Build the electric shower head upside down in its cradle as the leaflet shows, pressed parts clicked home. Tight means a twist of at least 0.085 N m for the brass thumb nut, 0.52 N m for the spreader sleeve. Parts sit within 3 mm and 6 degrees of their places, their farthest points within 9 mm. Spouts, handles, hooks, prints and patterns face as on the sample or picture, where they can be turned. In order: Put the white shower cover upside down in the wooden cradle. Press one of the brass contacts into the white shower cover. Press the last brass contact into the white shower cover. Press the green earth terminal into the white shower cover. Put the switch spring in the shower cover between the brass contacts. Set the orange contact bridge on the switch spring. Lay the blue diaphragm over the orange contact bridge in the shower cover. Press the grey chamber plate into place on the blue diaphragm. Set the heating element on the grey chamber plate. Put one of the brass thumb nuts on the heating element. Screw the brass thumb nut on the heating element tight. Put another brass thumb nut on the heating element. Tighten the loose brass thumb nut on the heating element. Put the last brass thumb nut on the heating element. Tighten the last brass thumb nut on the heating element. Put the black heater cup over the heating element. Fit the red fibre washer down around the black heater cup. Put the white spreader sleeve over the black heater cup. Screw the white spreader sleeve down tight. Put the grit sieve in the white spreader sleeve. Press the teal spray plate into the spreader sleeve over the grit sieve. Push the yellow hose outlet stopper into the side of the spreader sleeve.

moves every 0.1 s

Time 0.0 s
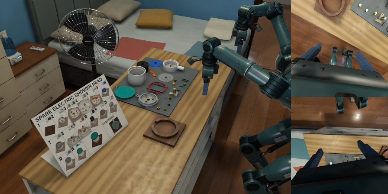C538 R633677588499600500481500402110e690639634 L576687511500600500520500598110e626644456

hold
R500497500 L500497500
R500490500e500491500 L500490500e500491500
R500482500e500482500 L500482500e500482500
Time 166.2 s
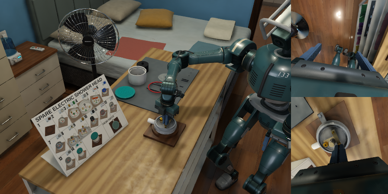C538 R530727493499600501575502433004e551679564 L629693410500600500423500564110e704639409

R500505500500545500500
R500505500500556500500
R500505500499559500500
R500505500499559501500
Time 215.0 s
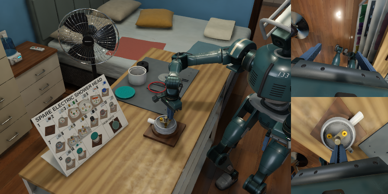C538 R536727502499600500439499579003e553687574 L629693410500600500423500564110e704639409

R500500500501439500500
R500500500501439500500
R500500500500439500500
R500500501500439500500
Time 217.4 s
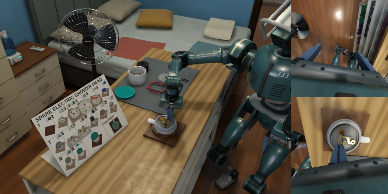C538 R536728503498600500401498513003e552686575 L629693410500600500423500564110e704640409

R501505499499563500500
R500505499500563500500
R500505499500562500500
R500505499499562500500
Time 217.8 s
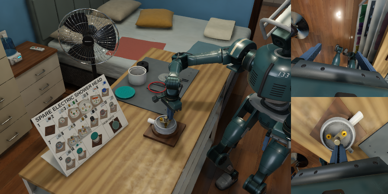C538 R536728502499600500459499591003e553688574 L629693410500600500423500564110e704639409

R501505500499562500500
R501505500500563500500
R501505500500563499500
R501505499499563499500
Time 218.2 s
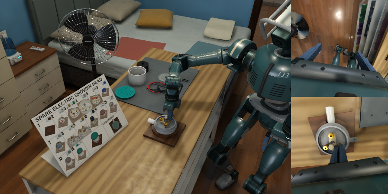C538 R536728503498600500546500589004e553690574 L629693410500600500423500564110e704639409

R501505499499562500500
R501505499500562500500
R501505499500558500500
R501505499500538500500
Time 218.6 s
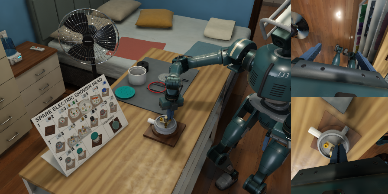C538 R536728503498600500595501532003e554692573 L629693410500600500423500564110e704639409

R501505499500515499500
hold
hold
R501501500
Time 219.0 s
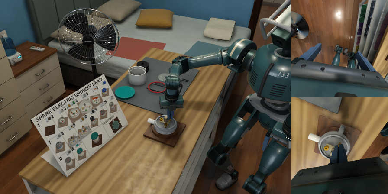C538 R536728502499600501600501510003e554693573 L629693410500600500423500564110e704639409

R501498500500497500500
R500498500500476500500
R500499500500453500500
R500500500500442500500e497485505
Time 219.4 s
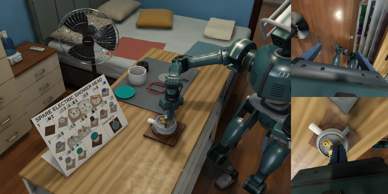C538 R536727502499600500590501543003e553692573 L629693410500600500423500564110e704639409

R500500500500439500500
R500499500500438500500
R500500500501438500500
R500500500501439500500
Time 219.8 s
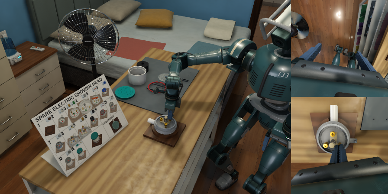C538 R536727502499600501512500599003e553687574 L629693410500600500423500564110e704639409

R500501500500439500500
R500500500500439500500
R500500500501439500500
R500500500501439500500
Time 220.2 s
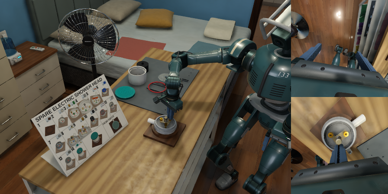C538 R536727502498600501430499572003e552686574 L629693410500600500423500564110e704639409

R500500500500440500500
R500500500500439500500
R500500500501439500500
R500500500501438500500
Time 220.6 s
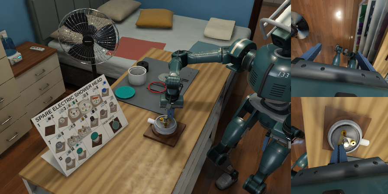C538 R536727502498600500400498491003e552685575 L629693410500600500423500564110e704639409

R500500500500438499500
R500500500500439499500
R500500500501439500500
R500500500501439500500
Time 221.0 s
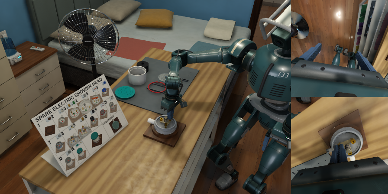C538 R536727502499600500445500417003e552684575 L629693410500600500423500564110e704639409

R500500500500439500500
R500500500500439500500
R500500500501438500500
R500500500501438500500
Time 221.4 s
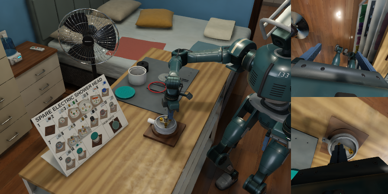C538 R536727502499600500519501402003e552682575 L629693410500600500423500564110e704639409

R500500500500439500500
R500500500500438500500
R500500500501442500500
R500500500501463500500
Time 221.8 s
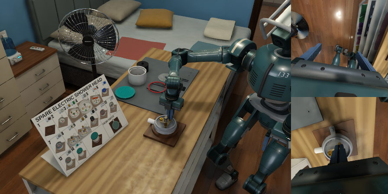C538 R536727502498600500591501458003e552682575 L629693410500600500423500564110e704639409

R500500500500486500500
hold
hold
R500503500
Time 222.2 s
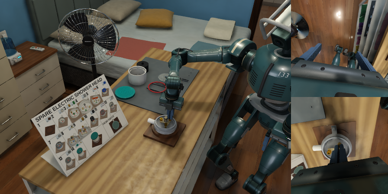C538 R536727502498600500593501463003e552682575 L629693410500600500423500564110e704639409

R500506500500504500500
R500505500500524500500
R500505500500546500500e500500500
R500505500500559499500
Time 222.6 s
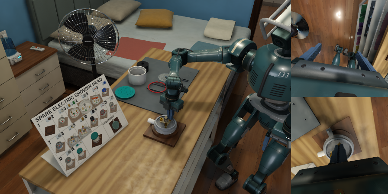C538 R536728502498600500576501435003e552682575 L629693410500600500423500564110e704639409

R500505500500561499500
R500505500500561500500
R500505500500561500500
R500505500499561500500
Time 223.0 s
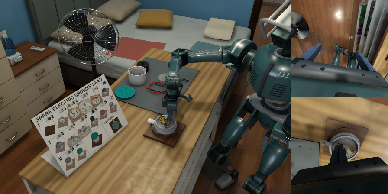C538 R536728502499600500487500401003e552683575 L629693410500600500423500564110e704639409

R500505500499561500500
R500505499500560500500
R500505499500561500500
R500505499500561500500
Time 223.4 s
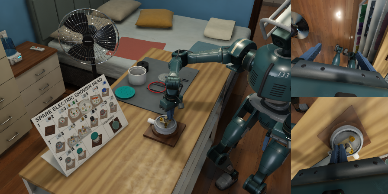C538 R536728503499600500415499447004e552684575 L629693410500600500423500564110e704639409

R500505499499561500500
R500505499499560500500
R501504500500556500500
R501501500500536500500
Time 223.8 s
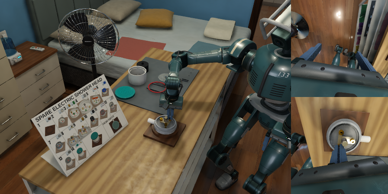C538 R536728503499600500402499517003e552685575 L629693410500600500423500564110e704639409

R501498499500515500517
hold
hold
hold
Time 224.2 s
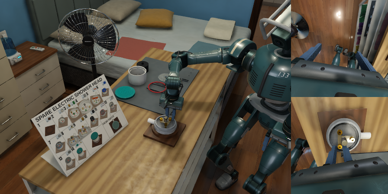C538 R536727502499600500405499530020e552686574 L629693410500600500423500564110e704639409

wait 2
R499501500
R499505500
R500508500500500500487
hold
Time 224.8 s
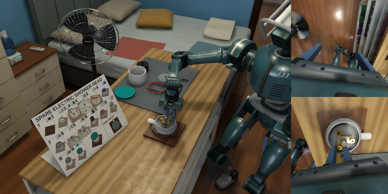C538 R536729502499600500405499530020e552686574 L629693410500600500423500564110e704639409

hold
hold
hold
hold
R500500500500504500500
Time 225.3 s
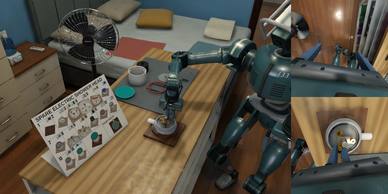C538 R536730502499600500405499530013e552686575 L629693410500600500423500564110e704639409

R500501500500522500500
R500502500499542500500
R500502500499552500500e500501501
R501502500500554500500
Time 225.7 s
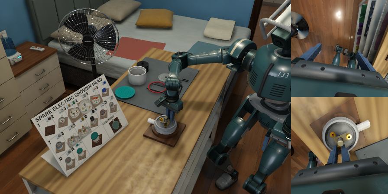C538 R536730502499600500431499572012e552687575 L629693410500600500423500564110e704639409

R501502500500555500500
R501502500500551500500
R501502500500532500500
R501502499500514500500
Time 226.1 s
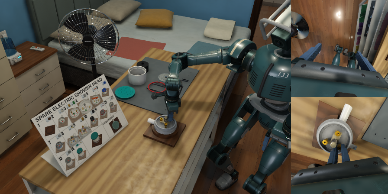C538 R536730503498600500489499599012e553688575 L629693410500600500423500564110e704640409

hold
hold
R500501499500500499510
R500500499500500499508
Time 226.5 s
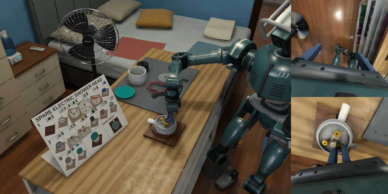C538 R536730502499600500492500600018e553688574 L629693410500600500423500564110e704640409

hold
R500498500
R500494500
R500488500
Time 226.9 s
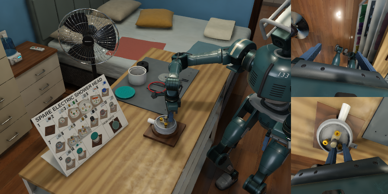C538 R536729502499600500492500600020e553688574 L629693410500600500423500564110e704640409

R500481500
R499477502
R497479511500500501500
R494484522500500502540e501489522
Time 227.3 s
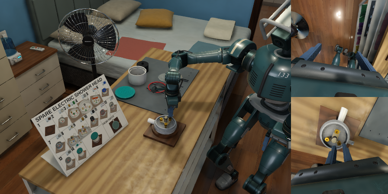C538 R535720504498600500492500600020e552684575 L629693410500600500423500564110e704640409

R491490536500499502540e503488533
R488494545499499502540
R486497551499499502540
R486499552500499502540
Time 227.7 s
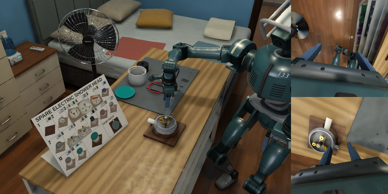C538 R531717522495600499491501600052e555681592 L629693410500600500423500564110e704640409

R486501552500499503540
R486502552500499503536
R486502553500499503500
R486502553500499503500
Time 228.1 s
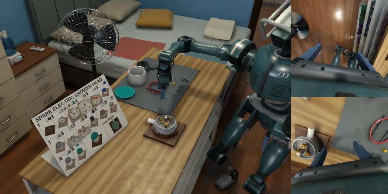C538 R525718541492600499490500599084e563679610 L629693410500600500423500564110e704640409

R486502553500499503500
R486502552500499502500
R486502552500499502500
R485502553500499503500
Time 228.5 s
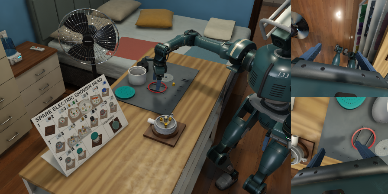C538 R519719566488599498488500599097e574675624 L629693410500600500423500564110e704640409

R486501552500499503500
R486501553500499503500
R486502552500499503500
R486502552500499503500
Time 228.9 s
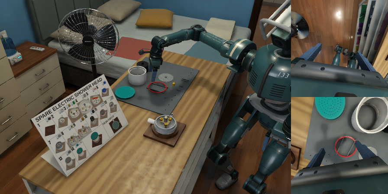C538 R512719589483599497486500599097e584671632 L629693410500600500423500564110e704640409

R486502552500499503500
R486502552500499503500
R486502552500499503500
R486502553500499503500e505501504
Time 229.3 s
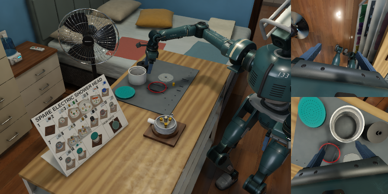C538 R506720611479598496484500599097e589668636 L629693410500600500423500564110e704640409

R486503552500499503500
R486504551500499503500
R487506549500499503500
R488508544
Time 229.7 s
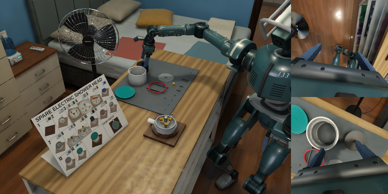C538 R501722630476597495483500599097e589669636 L629693410500600500423500564110e704639409

R491510536501499502500
R493512526
R496511516501500501500
R498509506
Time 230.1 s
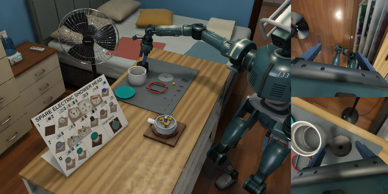C538 R498727645474596495482500598097e586670634 L629693410500600500423500564110e704639409

R499505502
R500502500
hold
hold
hold
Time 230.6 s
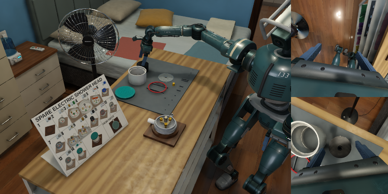C538 R497728645474596496482499598097e586670634 L629693410500600500423500564110e704639409

R501505499500500499500
R503510499
R502517499499500499500
R501520500
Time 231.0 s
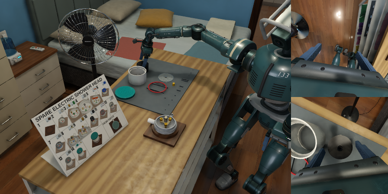C538 R498732645475597495482500598097e585671634 L629693410500600500423500564110e704639409

R500518499
R500512500
hold
R500501500
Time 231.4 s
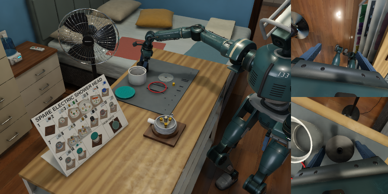C538 R498737645475597495482500598097e584671633 L629693410500600500423500564110e704639409

hold
R500500500500500500495
hold
R500500500500500500495
R500500500500500500495
